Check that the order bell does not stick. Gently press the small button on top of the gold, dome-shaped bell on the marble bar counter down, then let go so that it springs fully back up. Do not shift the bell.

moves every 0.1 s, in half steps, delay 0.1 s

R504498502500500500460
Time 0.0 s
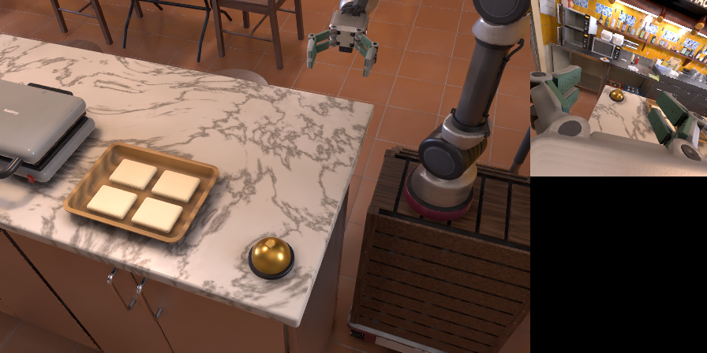C549 R528660465470512406405498530112

R497502486504502498460
R488508461510504494460
R478512437514508493500
R471514423520510491500
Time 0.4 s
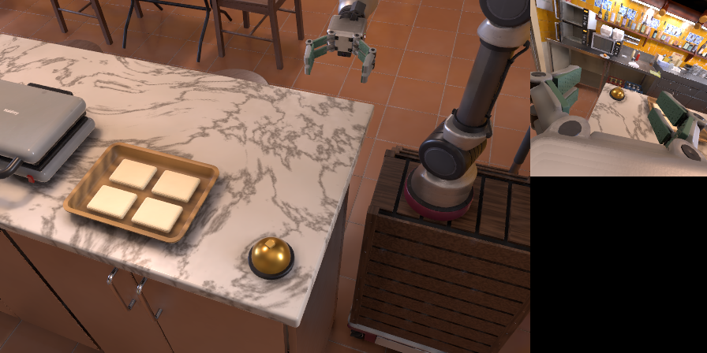C549 R526662459468518407405500532111

R469514415522512489460
R469514413522512489474
R467512413524512489500
R467512415524514489500
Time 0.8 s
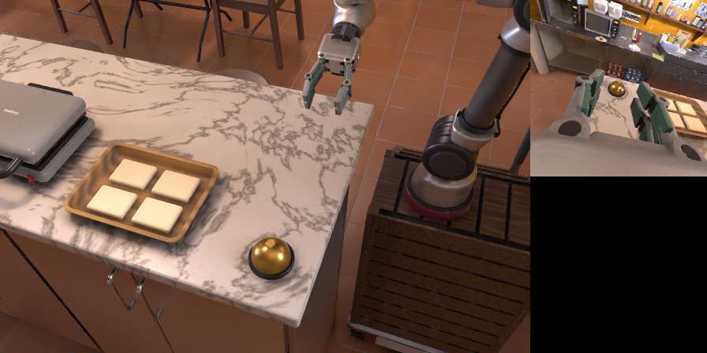C549 R518666440464535413408502539056

R467512415524514489500
R467514415522512489500
R467518415522512489500
R467520417522512489500
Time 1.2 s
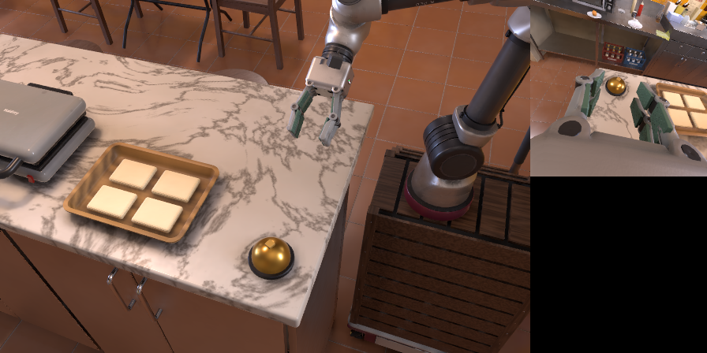C549 R510669421461553424412503547056

R469524417522512489500
R469530417522512491500
R471530423520512493500
R475532431516510493500
